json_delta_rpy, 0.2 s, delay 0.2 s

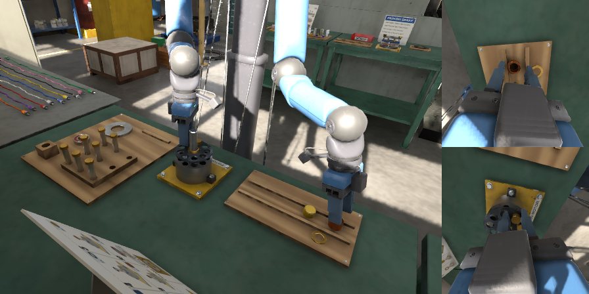R 441 117 101, 1 0 -100, -93 -37 -1, 26. L 411 564 50, 6 25 -97, 97 -25 0, 44. Base. Camera 956 550 516, -71 -43 -55, -55 83 5

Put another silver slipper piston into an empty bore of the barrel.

{"right": {"position": {"x": 4.8, "y": -10.0, "z": 12.0}, "rotation": {"roll": -0.1, "pitch": 0.1, "yaw": 1.0}}, "left": {"grip": 0.48}}
